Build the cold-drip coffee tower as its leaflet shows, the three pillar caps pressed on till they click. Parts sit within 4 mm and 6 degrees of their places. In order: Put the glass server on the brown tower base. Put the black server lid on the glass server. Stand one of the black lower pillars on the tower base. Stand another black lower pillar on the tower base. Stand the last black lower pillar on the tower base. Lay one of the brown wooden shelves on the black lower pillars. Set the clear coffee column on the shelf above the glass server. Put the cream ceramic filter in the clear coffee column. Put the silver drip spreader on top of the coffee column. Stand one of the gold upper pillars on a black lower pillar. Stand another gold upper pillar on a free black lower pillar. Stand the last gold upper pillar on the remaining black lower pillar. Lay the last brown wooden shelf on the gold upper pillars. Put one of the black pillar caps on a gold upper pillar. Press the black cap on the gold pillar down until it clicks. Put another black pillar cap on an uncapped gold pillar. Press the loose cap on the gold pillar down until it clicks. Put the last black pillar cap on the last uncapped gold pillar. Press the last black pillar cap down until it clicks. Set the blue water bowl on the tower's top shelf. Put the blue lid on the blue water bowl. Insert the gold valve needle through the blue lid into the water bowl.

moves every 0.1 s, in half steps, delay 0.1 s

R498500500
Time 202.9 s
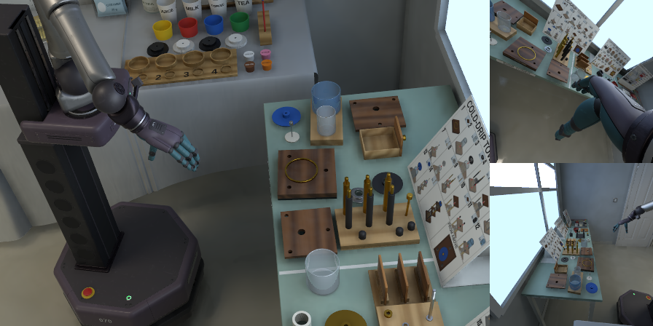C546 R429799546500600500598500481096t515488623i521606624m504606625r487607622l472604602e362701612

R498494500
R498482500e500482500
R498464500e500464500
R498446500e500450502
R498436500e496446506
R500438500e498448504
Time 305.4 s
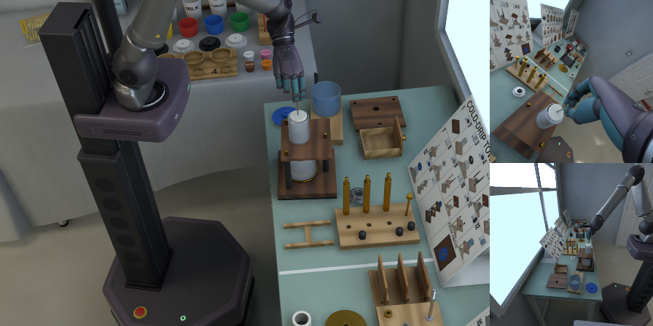C546 R509797595502599484516484403004t514536625i523554625m506556625r490542558l478541553e449690592

R499552496
R499560496
R500564494
R498560494
R499550496
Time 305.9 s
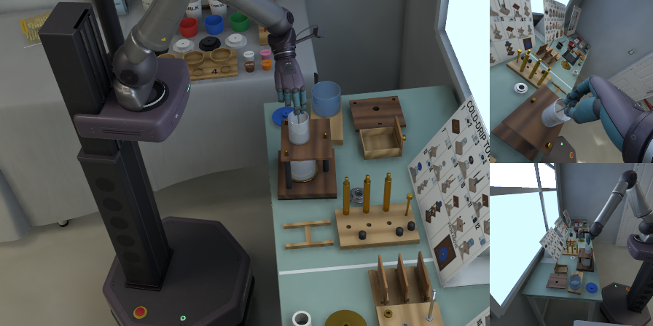C546 R509810594502599485516484402004t514536625i523554625m506556625r490542559l478540553e458696592

R497530497
hold
hold
hold
Rt500505499i500499500m500497499
R499500498t500502500m500499500
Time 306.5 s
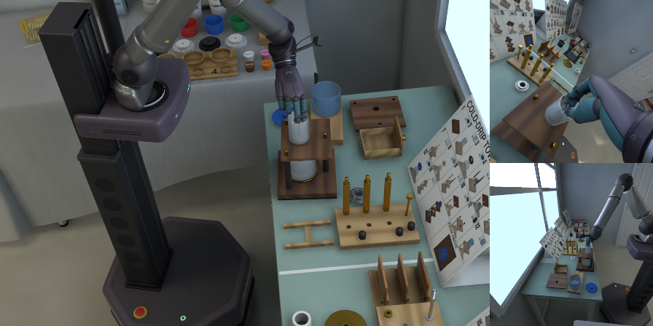C546 R509814594502599485516484403004t514536625i523554625m506556625r490542559l478540553e460698593

Rt500499500i500501500m500501500
Rt500497500i500503500m500503500
R497498499t500496500i500504500m500504500
Rm500503500
Rt500496500m500503500
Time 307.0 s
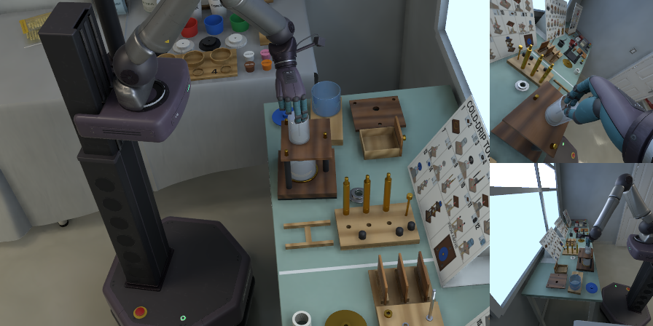C546 R509814594502599485516484403010t514534625i524557625m506559625r490542559l478540553e460698593

hold
Rt500496500
Rt500496500m500503500
Rt500495501
Rt500495501m500503501
Rt500495501
Rt500495501m500503502
Rm500504502
hold
Rt500494501
R499488498
R503466497m500505502
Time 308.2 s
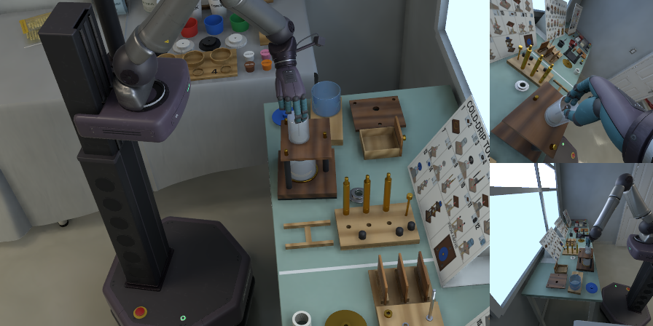C546 R509814594502599484516484403012t514532624i524558626m506560624r490542559l478540553e460698592

R519450493502504499500t501483500i501514500m500518502r500499503l500500502
R545444488502508499500t501474498i499522500m500526500r500498504
R576454481504514499500t501477499i500527500r500500504
R604466476504516501500t500488500r500500503l500500502
R621484470506520500500t500498500m500503499r500500502
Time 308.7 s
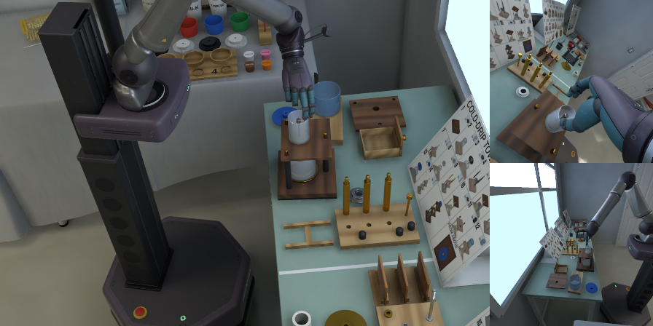C546 R518804592501599486511486402065t515505624i524583626m506587626r490541563l478540555e459698591

R628500465506524500500r500500502
R618526460508526499500r500500502l500500502
R597558457508526497500r500499501
R569590454508526497500r500499501
R542614456508524497500
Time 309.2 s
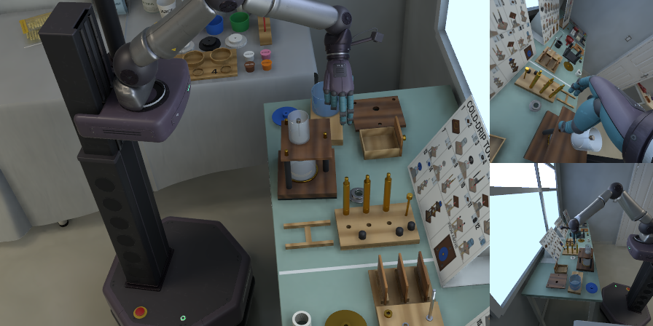C546 R541807586499600491495491401068t515505624i524588626m506588625r490541565l478540558e472711589

R521626458508524497500l501499501
R509632459505522496500
R503634461505522496500
R501636461506522498500
R500632464506520498500
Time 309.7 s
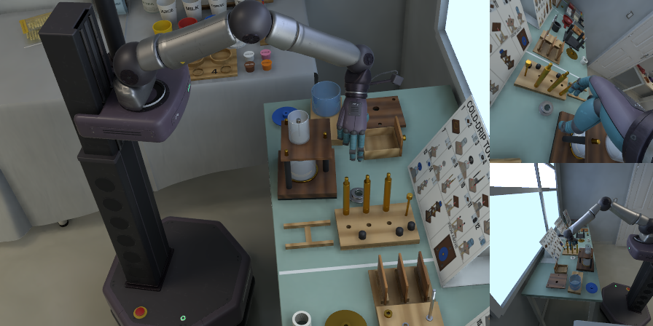C546 R548837577499600496476496403068t515505624i524588626m506588625r490540566l479539559e486735584

R499624466506518498500
R499606473505514496500
R498584482
R499556490502504499500
R497528497500502500500
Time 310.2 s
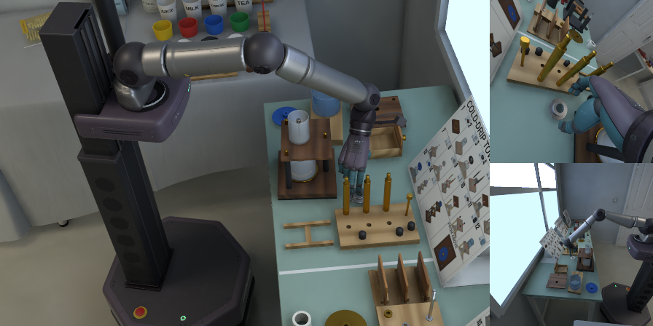C546 R548861571500600500465500406068t515505624i524588626m506588625r490540566l479539559e490753582

hold
R497500499
hold
hold
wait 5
R498520501
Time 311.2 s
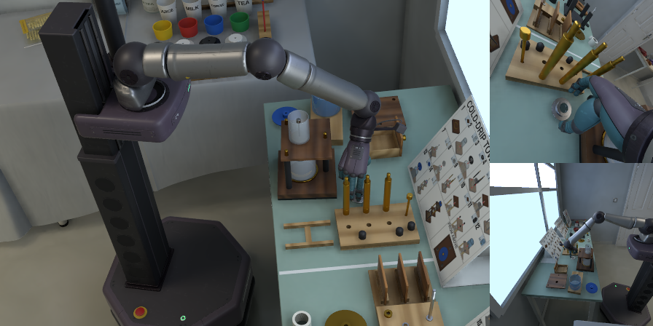C546 R548863571500600500464500407068t515505624i524588626m506588625r490540566l479539559e490754583

R498538501
R497550499
R497544499
R497526499
hold
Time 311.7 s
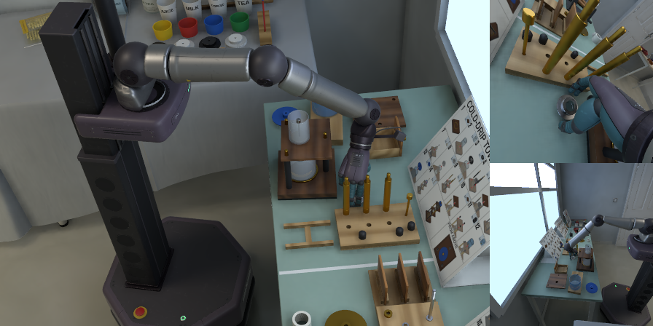C546 R548871571499600500464499407068t515505624i524588626m506588625r490540566l479539559e491761584

R497502499
R497502499t500506500i500496500m500495500
hold
Ri500496500
Rt500505500i500496500m500495500
Rt500505500i500495500m500495500
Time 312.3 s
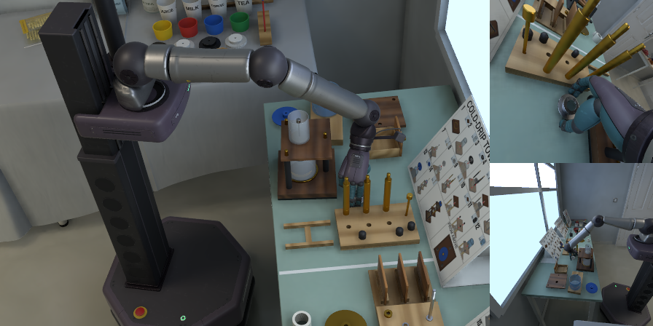C546 R548871571500600500464499407061t515508624i524585626m506583625r490540566l479539559e491761584

Rt500505500m500495500
Rt500505500i500495500m500495500
Rt501500500i500495500m500501500
Ri500495500m500501500
Ri500495500
hold
Ri500495500
Rt500501500i500495500
Rt500503500i499499500m500499500
Rt500509500i499496500m500496500r500500499l500500499
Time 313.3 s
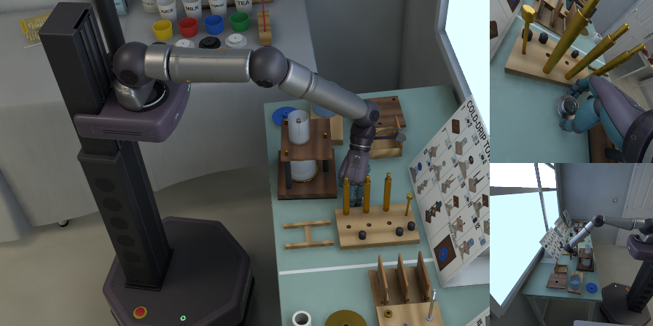C546 R548871570500600499464499407055t515510624i524579626m506580625r490540566l479539559e491762584

Rt501515499i499493499m500494499r500500497l500500497
Rt501516499i499492499m500493499l501500497
Ri499490498m500492498r500500497
Rt501515498r500500497l501501498
Rl500500498
Rt501516498r500500497l500500498
Ri499492499m500493499r500500497l500500498
hold
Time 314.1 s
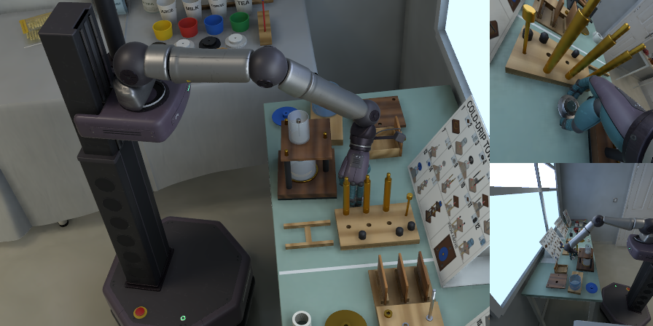C546 R548871571500600500464500407051t515512624i524578625m506579625r490540560l479540554e491761584

R496492501r500501498l500501498
R498476501
R498456501500496500500
R501438502500488500500r499501499l500501499
R502430506500478500500
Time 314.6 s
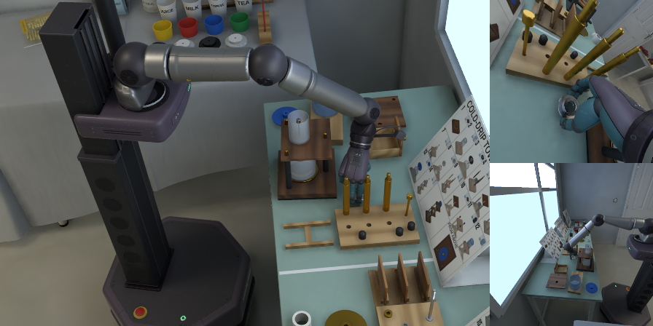C546 R548867571500600500466500406051t515512624i524578625m506579625r491541558l479541552e490756583

R503428509500468500500
R505430513500460500500r500501499
R505432513500456500500
R507434514502454499500e478426499
R507434513502452499500
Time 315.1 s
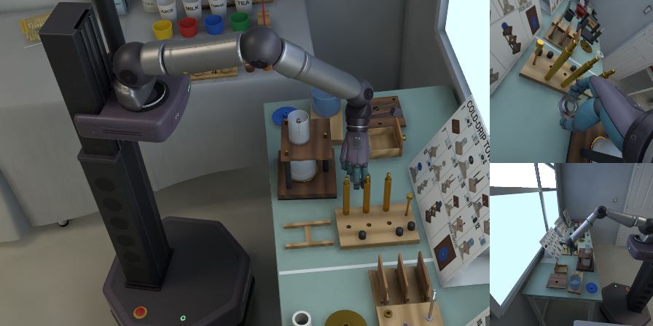C546 R549854573500600500487499401051t515512624i524578625m506579625r490542556l478542551e487743582

R507434513500452500500
R505434513500452500500
R505434515500452500500
R505436515500452500500
R503438514500454500500
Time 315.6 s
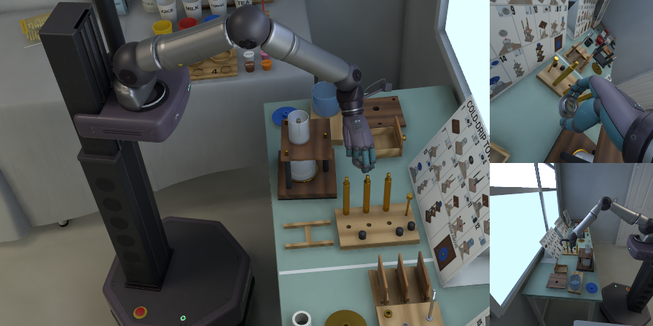C546 R551839576500600500527500404051t515512624i524578625m506579625r490542556l478542551e480725580

R500440513500454500500
R496442512502454499500
R490444514502452499500
R486446514500452500500
R482450515500452500500
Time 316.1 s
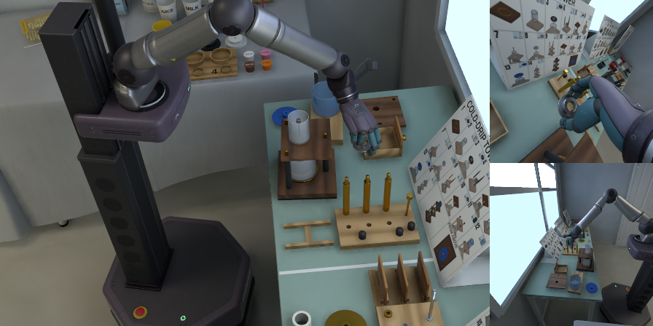C546 R551826580500600500558500419051t515512624i524578625m506579625r490542556l478542551e471713576

R477452514500452500500
R473456514502454499500
R467460514502454499500
R463462515502452499500
R459466515500452500500
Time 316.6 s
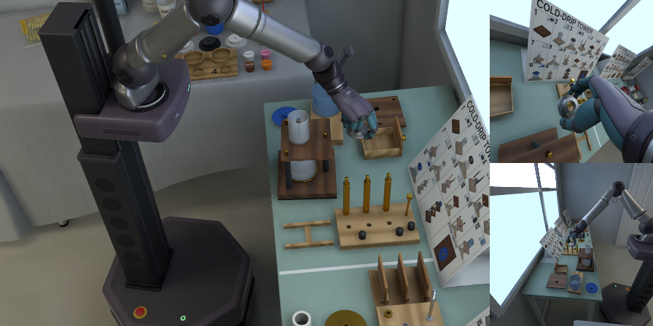C546 R546817583500600500583500444051t515512624i524578625m506579625r490542556l478542551e460704572

R455468516500452500500
R450472515500454500500
R446474515502454499500
R444476516502452499500t500516498i500492499r500501499
R440478515500452500500
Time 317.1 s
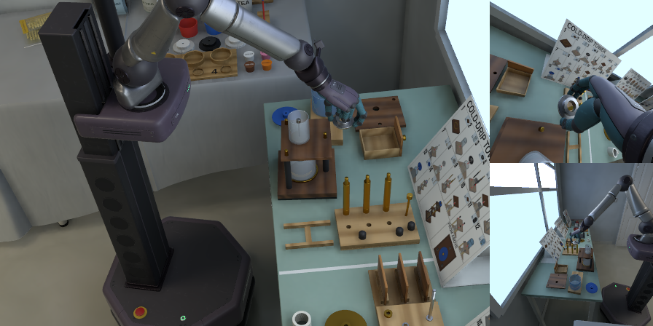C546 R538811586500600500596500473051t515512624i524578625m506579625r490542556l478542551e451697570

R438480516500452500500
R436482516500452500500
R435484515502454499500
R435484515502454499500
R438484516500454500500
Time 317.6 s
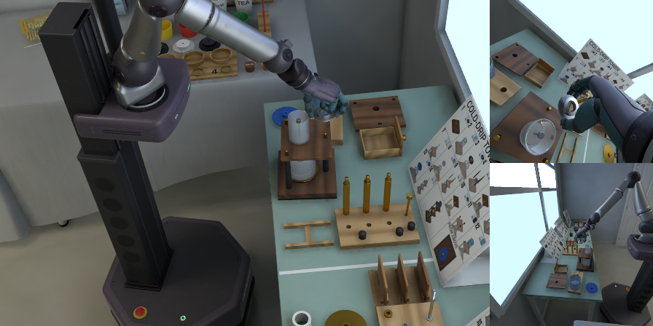C546 R525807590500600500600500509051t514512624i525578625m506579625r490543556l478542551e438693564

R438482516501452502500
R444484516500456500500e436582372
R449490512502460499500e447590385
R461500510502470499500e465580413
R473516507502480499500e486564441
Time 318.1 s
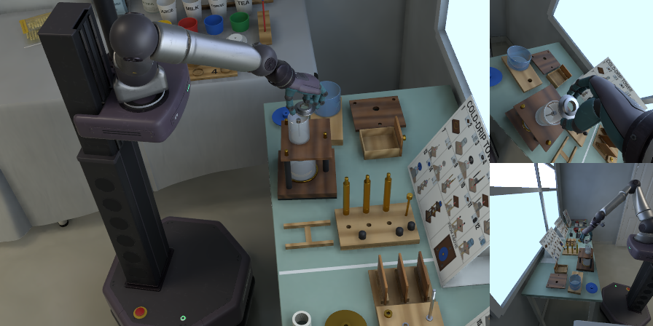C546 R511804593500600500590500543051t514512624i525578625m506579625r490543556l478542551e423709537

R485520505t502516498e499542466
R492514503500496500500e503522484
Re502510495
hold
hold
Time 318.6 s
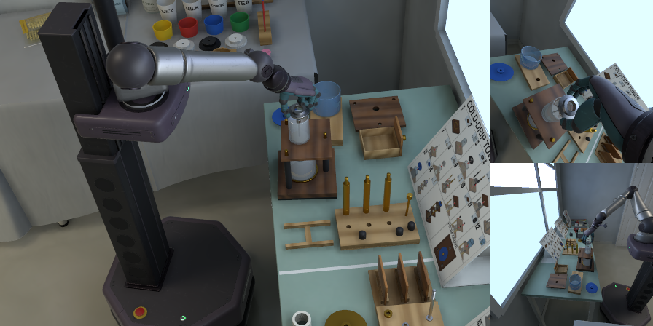C546 R509807594500600500587500548051t514512624i525578625m506579625r490543556l478542551e422714532

hold
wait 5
R497512503495500498500t503516499m500492498
R496522506492500496500
R496528508
R496526506
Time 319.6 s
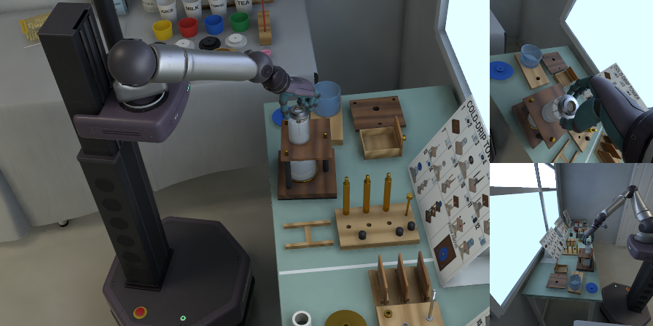C546 R509809594501600497588500548051t516512625i525578625m506578625r490543556l478542551e425711536

R496516501e513490512
hold
Rt500516498
hold
hold
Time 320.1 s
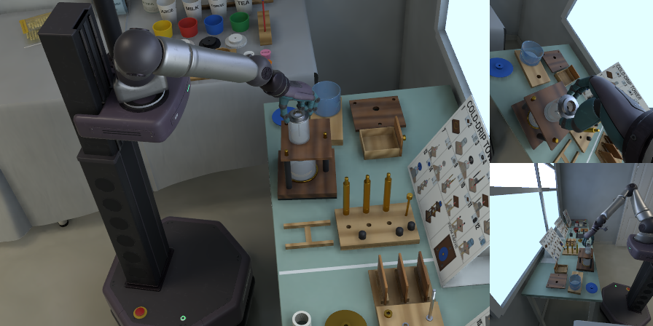C546 R509812594501600497588500548051t516512625i525578625m506578625r490543556l478542551e427709537

R498502501
R498504501t500512499i499495500m500495499
Rt500504500i500498500m500498500
Rt500499500i500501500m500501500
Rt500497500i500503500m500503500
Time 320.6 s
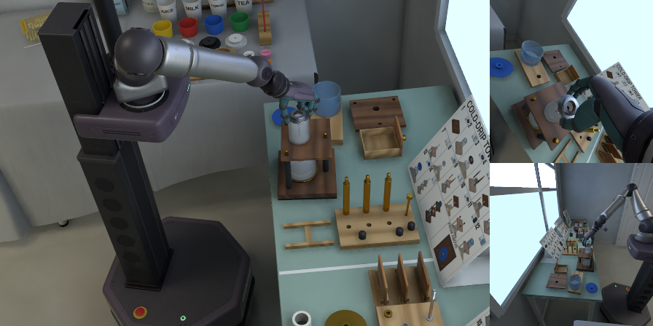C546 R509813594502600497588500548052t515511625i525578625m506579625r490543556l478542551e427709538

Rt500495500i500505500m500505500
Rt500495500i499508500m500507500r500498504l501498502
Rt500498500i499506500m500505500l500498505
Ri499503500r500498507l500499504
Rl500499503
